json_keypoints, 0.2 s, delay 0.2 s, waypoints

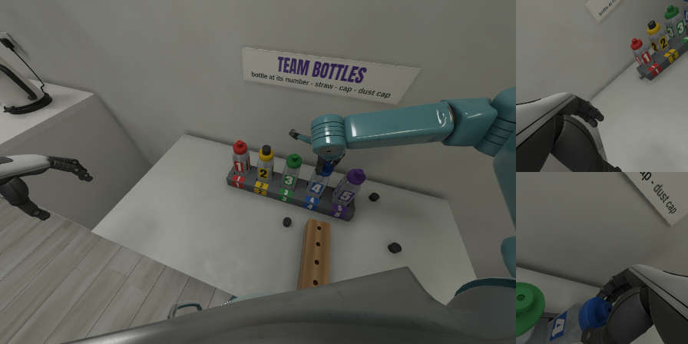R 444 -292 191, 1 0 -100, 47 -88 0, 44, tips 15 17 124, 22 75 125, 4 76 125. L 397 373 293, 0 0 -100, -90 43 0, 85, tips 15 3 124, 21 -97 125, 4 -97 125. Base. Camera 127 -13 622, 61 -11 -78, -18 -98 0
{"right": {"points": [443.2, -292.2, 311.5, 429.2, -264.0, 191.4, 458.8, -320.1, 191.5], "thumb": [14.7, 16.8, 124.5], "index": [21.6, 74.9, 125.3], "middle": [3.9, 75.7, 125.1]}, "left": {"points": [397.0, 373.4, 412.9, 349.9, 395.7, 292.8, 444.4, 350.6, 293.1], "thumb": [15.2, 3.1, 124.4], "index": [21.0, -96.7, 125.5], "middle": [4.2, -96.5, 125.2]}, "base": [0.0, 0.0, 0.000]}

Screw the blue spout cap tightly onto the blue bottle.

{"right": {"points": [442.6, -292.4, 309.9, 447.6, -268.1, 189.9, 438.2, -316.6, 189.9], "thumb": [17.6, 43.5, 118.4], "index": [20.6, 57.5, 121.4], "middle": [4.2, 66.3, 122.9]}, "left": {"points": [397.9, 373.9, 413.1, 350.9, 396.0, 293.0, 445.3, 351.1, 293.2], "thumb": [15.5, 2.8, 124.8], "index": [21.0, -96.8, 125.5], "middle": [4.2, -97.1, 125.2]}, "base": [-0.4, 0.2, 0.000]}
